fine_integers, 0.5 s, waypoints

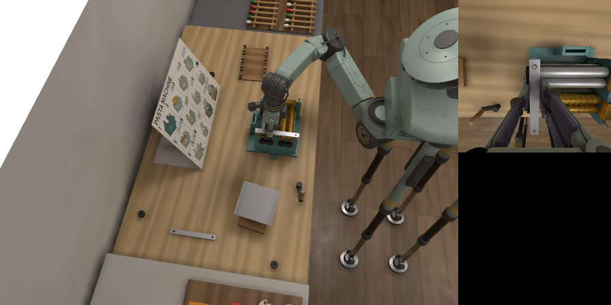R 599 34 140, 0 0 -100, 0 -100 0, 17. Base. Camera 583 918 1387, 10 -52 -85, -99 -16 -2
59926,3383,14044,31408,-75,-1,1714,0,0,0

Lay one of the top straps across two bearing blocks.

59914,3380,13329,31406,-78,-9,0,6,4,0
